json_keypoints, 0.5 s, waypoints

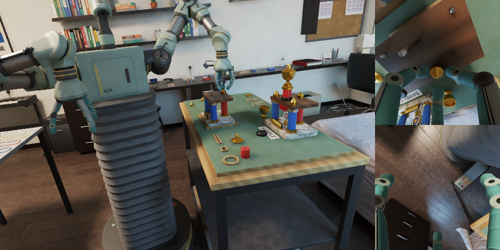R 354 -147 233, 0 0 -100, 0 100 0, 142, tips 0 -82 147, 71 41 147, -71 41 147. L 89 526 199, 0 0 -100, -98 22 0, 31, tips 0 24 147, 20 -12 147, -20 -12 146. Base. Camera 1116 -33 463, -88 29 -37, 35 93 -10
{"right": {"points": [354.7, -146.8, 353.2, 354.2, -227.8, 233.1, 354.5, -65.7, 233.2], "thumb": [0.0, -81.8, 146.7], "index": [70.7, 40.8, 146.7], "middle": [-70.7, 40.8, 146.7]}, "left": {"points": [89.1, 525.8, 318.8, 63.9, 531.3, 198.8, 113.8, 520.0, 198.8], "thumb": [0.0, 23.6, 146.6], "index": [20.2, -12.2, 146.9], "middle": [-20.4, -11.7, 146.3]}, "base": [0.0, 0.0, 0.000]}

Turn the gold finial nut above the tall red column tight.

{"right": {"points": [354.6, -146.7, 353.3, 354.2, -227.6, 233.3, 354.5, -65.5, 233.4]}, "left": {"points": [89.2, 525.6, 300.4, 63.8, 520.8, 180.4, 114.2, 529.8, 180.3], "thumb": [0.0, 23.0, 146.6], "index": [20.3, -12.3, 146.9], "middle": [-19.9, -11.6, 146.2]}, "base": [-0.1, -0.1, 0.000]}
